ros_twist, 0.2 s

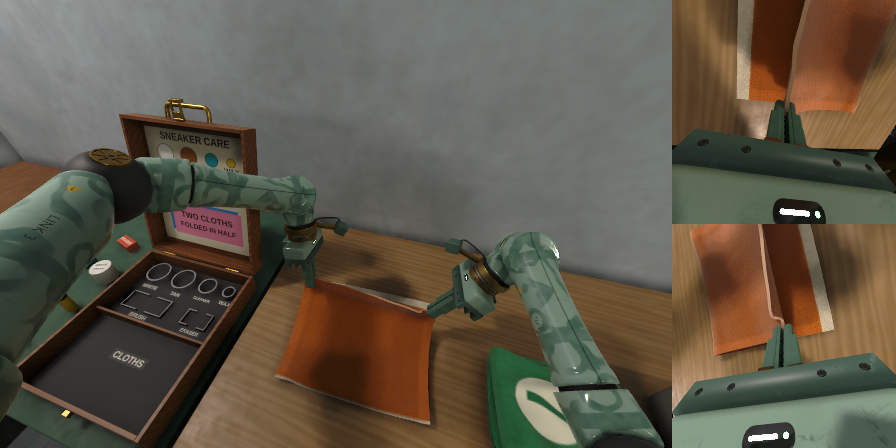R 522 -80 78, -15 53 -84, 99 0 -17, 3. L 516 199 80, -21 -18 -96, -98 0 21, 3. Base. Head 17 40. Camera 152 25 592, 73 23 -65, 29 -96 0

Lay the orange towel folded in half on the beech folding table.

right_twist: {linear: {x: 0.069, y: 0.005, z: -0.059}, angular: {x: -0.01, y: -0.04, z: 0.01}}
right_gripper: {position: 0.000}
left_twist: {linear: {x: 0.052, y: 0.000, z: -0.056}, angular: {x: 0.02, y: 0.05, z: 0.01}}
left_gripper: {position: 0.003}
cmd_vel: {linear: {x: 0.000, y: 0.000}, angular: {z: 0.00}}
head: {pan: 0.00, tilt: 0.00}
